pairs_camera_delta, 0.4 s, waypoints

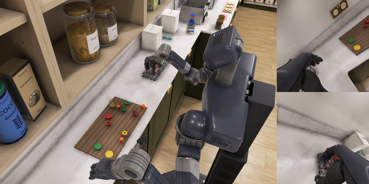R 78 -143 1467, 0 72 69, -51 -59 62, 40, tips 15 19 124, 24 74 126, 7 74 125, -9 40 66, -21 39 59. L -101 313 820, 0 73 68, 90 30 -32, 96, tips 15 12 123, 21 -106 124, 4 -106 125, -13 -107 122, -28 -104 102. Base. Camera 1047, 0 -73 -68

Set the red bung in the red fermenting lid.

R: position x=-53 y=+103 z=-94 rotation rx=-0.5 ry=-9.7 rz=-9.3 grip=-1 thumb thumb_x=+0 thumb_y=+0 thumb_z=+0 index index_x=+0 index_y=+0 index_z=+0 middle middle_x=+0 middle_y=+0 middle_z=+0 ring ring_x=+0 ring_y=+0 ring_z=+0 little little_x=+0 little_y=+0 little_z=+0 | L: position x=+0 y=+0 z=+0 rotation rx=+0.0 ry=+0.0 rz=+0.0
